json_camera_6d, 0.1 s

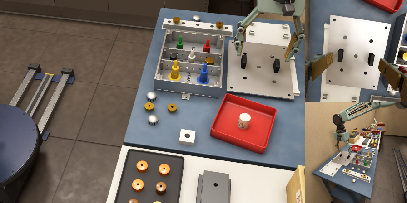R 345 -153 1101, -2 67 74, -99 -14 10, 135. Camera 782, 1 -67 -74
{"arm": {"position": [0.345, -0.153, 1.101], "rotation": [-0.170, 0.729, -0.663, -0.985, -0.139, 0.100], "gripper": 0.135}}

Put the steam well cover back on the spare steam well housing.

{"arm": {"position": [0.345, -0.150, 1.104], "rotation": [-0.170, 0.729, -0.663, -0.985, -0.136, 0.104], "gripper": 0.135}}
